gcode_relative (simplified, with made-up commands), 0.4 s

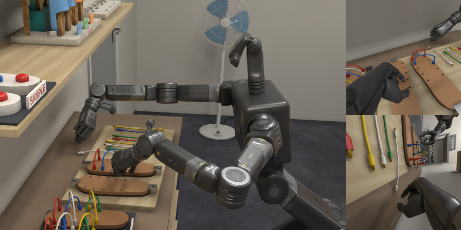R 745 -135 49, 59 19 -79, -31 95 -1, 6, tips 15 32 124, 15 62 125, 6 44 74, -9 40 65, -21 39 59. L 535 203 87, -7 -46 -88, -99 15 -1, 10, tips 15 -29 124, 15 -65 125, 7 -44 74, -10 -40 66, -21 -39 59. Base. Camera 469 1746 911, -6 -93 -37, -100 5 3

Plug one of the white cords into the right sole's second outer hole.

T1 G91 G1 X-8.6 Y15.1 Z-5.4 A0.4 B-1.8 C-12.3 S7.2
T2 G91 G1 X-0.1 Y0.4 Z0.0 A0.0 B0.0 C0.0 S9.9
